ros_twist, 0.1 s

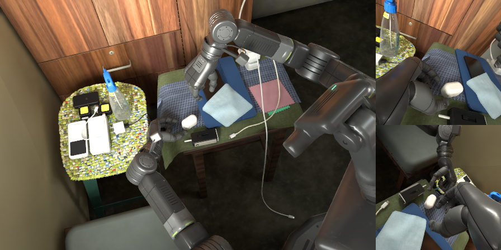R 652 -184 659, -8 -9 -99, 38 92 -11, 16, tips 15 26 125, 15 69 126, 6 43 74, -10 40 66, -22 39 60. L 700 -89 556, -39 -76 -53, -91 42 5, 23, tips 15 -20 125, 15 -74 126, 7 -43 74, -10 -41 66, -21 -40 59. Camera 289 363 1633, 31 -38 -87, -85 -52 -8

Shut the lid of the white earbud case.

right_twist: {linear: {x: 0.000, y: 0.000, z: 0.000}, angular: {x: 0.00, y: 0.00, z: 0.00}}
right_gripper: {position: 0.015}
right_thumb: {thumb_x: 0.000, thumb_y: 0.000, thumb_z: 0.000}
right_index: {index_x: 0.000, index_y: 0.000, index_z: 0.000}
right_middle: {middle_x: 0.000, middle_y: 0.000, middle_z: 0.000}
right_ring: {ring_x: 0.000, ring_y: 0.000, ring_z: 0.000}
right_little: {little_x: 0.000, little_y: 0.000, little_z: 0.000}
left_twist: {linear: {x: 0.062, y: 0.118, z: 0.134}, angular: {x: 0.00, y: 0.00, z: 0.00}}
left_gripper: {position: 0.023}
left_thumb: {thumb_x: 0.000, thumb_y: 0.000, thumb_z: 0.000}
left_index: {index_x: 0.000, index_y: 0.000, index_z: 0.000}
left_middle: {middle_x: 0.000, middle_y: 0.000, middle_z: 0.000}
left_ring: {ring_x: 0.000, ring_y: 0.000, ring_z: 0.000}
left_little: {little_x: 0.000, little_y: 0.000, little_z: 0.000}
